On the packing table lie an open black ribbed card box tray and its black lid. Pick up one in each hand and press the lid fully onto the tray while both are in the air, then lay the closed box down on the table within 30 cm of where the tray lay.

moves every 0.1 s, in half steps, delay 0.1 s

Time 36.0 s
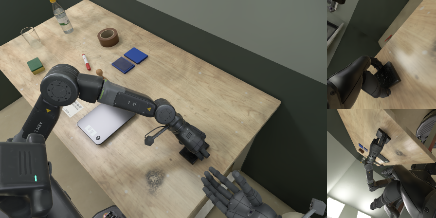C554 R522633297440446559461584538096t515492624i521603625m504602625r487603621l472599605e513643195 L509695342516597518428500569067t515496624i524415626m506414625r489457556l478458551e419607354

Lt500502500i500497500m500497500
Lt500506500i500493500m500493500r500501504l500501503
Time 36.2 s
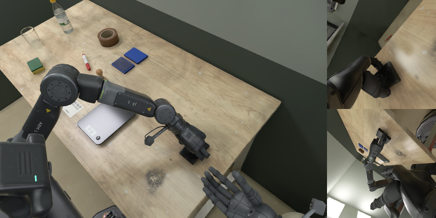C554 R522633297440446559461584538096t515492624i521603625m504602625r487603621l472599605e513643195 L509695342516597518428500569068t515496624i524413626m506413625r489457556l478458551e419607354

Lt500504500
Li500496500r500502507l501502506
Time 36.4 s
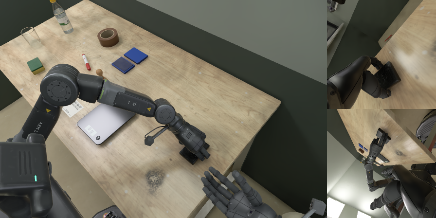C554 R522633297440446559461584538096t515492624i521603625m504602625r487603621l472599605e513643195 L509695342516597518428500569077t515500624i524409626m506408625r490458558l478459553e419607354

Lm500498500
L496484500i500499500r500499503l500500503
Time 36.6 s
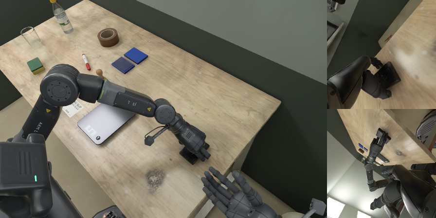C554 R522633297440446559461584538096t515492624i521603625m504602625r487603621l472599605e513643195 L509695342516597518428500569080t515501624i524406626m506406625r490459562l478461556e419607354

L495462502r500500502l500500502e487488498
L490436502e473480505
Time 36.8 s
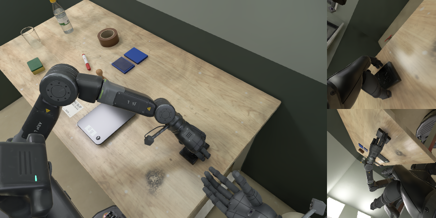C554 R522633297440446559461584538096t515492624i521603625m504602625r487603621l472599605e513643195 L509693342516597518428500569080t515501624i524406626m506406625r490459564l478460558e418607354

L480418504e460474514
L468410507r500500501l501500501e450472520
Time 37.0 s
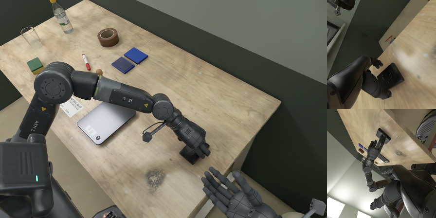C554 R522633297440446559461584538096t515492624i521603625m504602625r487603621l472599605e513643195 L508686342516597518428500569080t515501624i524406626m506406625r490459565l478461559e416605355

L457412510e441474530
L452424512e440482533
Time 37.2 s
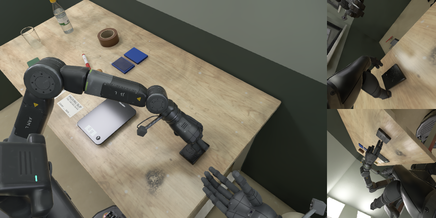C554 R522633297440446559461584538096t515492624i521603625m504602625r487603621l472599605e513643195 L505678343517597518428500569080t515501624i524406626m506406625r490459565l479461559e411602357

L449438513e442488532
R497498501 L459460511e459494525
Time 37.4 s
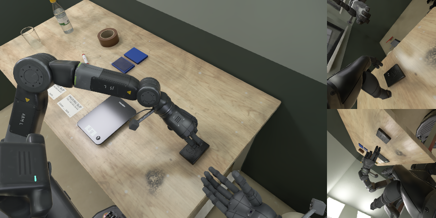C554 R522633297440446559461584538096t515492624i521603625m504602625r487603621l472599605e513643195 L500671344517597518428500569080t515501624i524406626m506406625r490459565l479461560e404600360

L478480505e481498513
Le498500504
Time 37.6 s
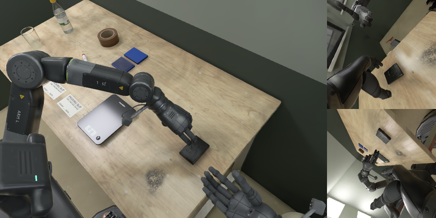C554 R522633297440446559461584538096t515492624i521603625m504602625r487603621l472599605e513643195 L497667345517597518428500569080t515501624i524406626m506406625r490459565l479461560e399599363

L498500499
hold
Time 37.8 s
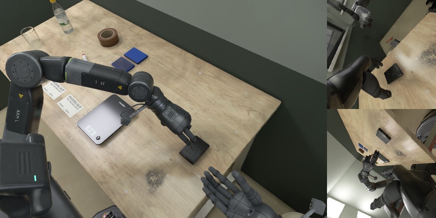C554 R522633297440446559461584538096t515492624i521603625m504602625r487603621l472599605e513643195 L497667345516597518428500569080t515501624i524406626m506406625r490459565l479461560e398599363

hold
hold
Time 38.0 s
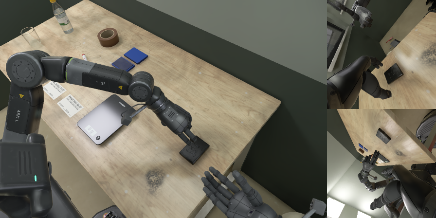C554 R522633297440446559461584538096t515492624i521603625m504602625r487603621l472599605e513643195 L497667345516597518428499569080t515501624i524406626m506406625r490459565l479461560e399599363

hold
hold
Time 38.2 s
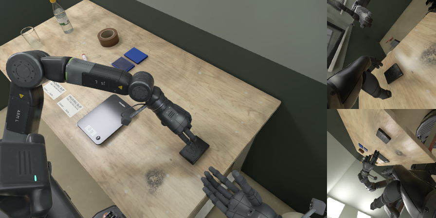C554 R522633297440446559461584538096t515492624i521603625m504602625r487603621l472599605e513643195 L497667345516597518428500569080t515501624i524406626m506406625r490459565l479461560e399599363

hold
hold
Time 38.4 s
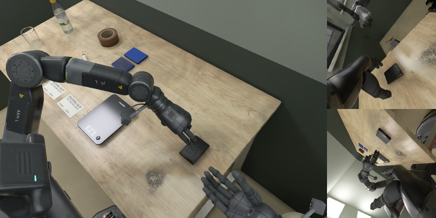C554 R522633297440446559461584538096t515492624i521603625m504602625r487603621l472599605e513643195 L497667345516597518428500569080t515501624i524406626m506406625r490459565l479461560e399599363

hold
hold
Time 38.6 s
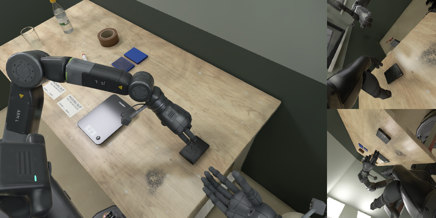C554 R522633297440446559461584538096t515492624i521603625m504602625r487603621l472599605e513643195 L497667345516597518428500569080t515501624i524406626m506406625r490459565l479461560e399599363

done
